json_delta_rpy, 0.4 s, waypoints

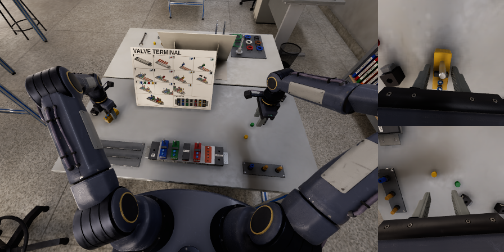R 502 -256 132, 0 0 -100, 100 3 0, 43. L 538 475 22, 0 0 -100, -38 -92 0, 43. Base. Head 6 57. Camera 44 8 737, 54 5 -84, 10 -100 0

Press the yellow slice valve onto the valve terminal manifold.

{"right": {"position": {"x": -0.2, "y": -0.6, "z": -0.1}, "rotation": {"roll": 0.0, "pitch": 0.1, "yaw": 0.6}}, "left": {"position": {"x": 0.4, "y": -0.4, "z": -2.2}, "rotation": {"roll": 0.1, "pitch": -0.3, "yaw": -0.5}, "grip": 0.00}, "base": {"forward": 0.2, "left": -0.2, "turn_left": 0.0}}
